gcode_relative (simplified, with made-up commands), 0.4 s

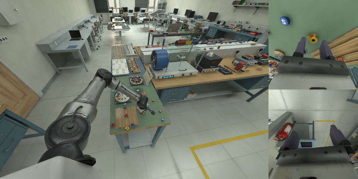R 363 -514 478, 0 0 -100, 0 100 0, 94. L 419 462 42, 13 10 -99, -93 -33 -16, 44. Base. Head 69 45. Camera 189 76 751, 25 67 -70, 93 -36 0

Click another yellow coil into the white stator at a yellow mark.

T2 G91 G1 X2.0 Y3.2 Z-22.5 A-0.8 B-0.8 C0.0 S44.4
